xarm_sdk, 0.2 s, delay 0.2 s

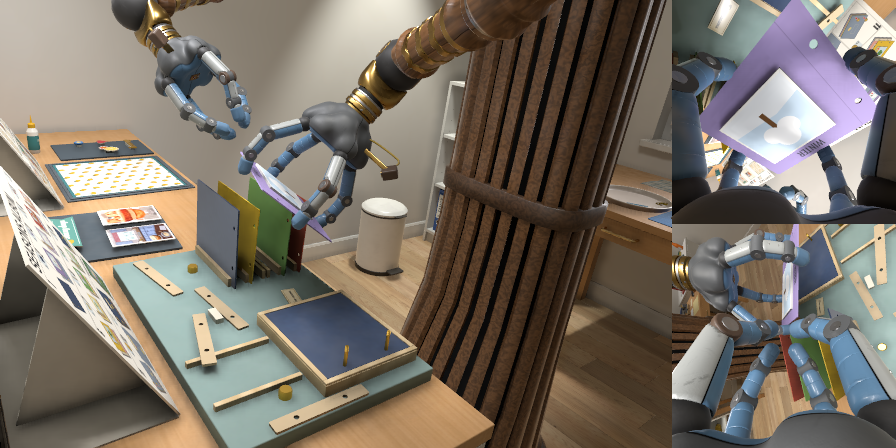R 565 -168 322, -34 72 -60, 7 -62 -78, 25, tips 0 -23 178, 23 0 178, 0 22 179, -22 0 179. L 534 -26 232, 59 -21 -78, 29 96 -4, 173, tips 0 97 179, 83 0 179, 0 -96 179, -83 0 179. Base. Camera 979 675 531, -58 -72 -38, -80 59 10
right.set_servo_cartesian([564.6, -167.8, 322.5, -127.8, 9.4, 18.2])
right.set_gripper_position(111)
right.move_thumb(0.0, -23.0, 178.4)
right.move_index(22.7, 0.3, 178.5)
right.move_middle(-0.1, 22.0, 178.9)
right.move_ring(-22.2, 0.1, 179.0)
left.set_servo_cartesian([534.2, -25.8, 231.8, -176.9, 38.5, 165.3])
left.set_gripper_position(753)
left.move_thumb(0.0, 96.6, 179.1)
left.move_index(82.6, -0.2, 179.0)
left.move_middle(0.1, -96.0, 179.1)
left.move_ring(-82.6, -0.2, 179.1)
base.move(0.0, 0.0, 0.0)

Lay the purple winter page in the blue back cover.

right.set_servo_cartesian([514.6, -202.7, 294.5, -136.4, -4.8, 23.6])
right.set_gripper_position(109)
right.move_thumb(0.0, -22.8, 178.3)
right.move_index(22.6, 0.5, 178.5)
right.move_middle(-0.2, 21.8, 179.0)
right.move_ring(-22.1, 0.2, 179.0)
left.set_servo_cartesian([520.9, 39.0, 170.1, -177.2, 19.9, 172.1])
left.set_gripper_position(688)
left.move_thumb(0.0, 90.0, 180.2)
left.move_index(74.8, 0.0, 179.5)
left.move_middle(0.0, -87.5, 180.6)
left.move_ring(-75.0, 0.0, 179.6)
base.move(-0.1, -0.1, 0.0)
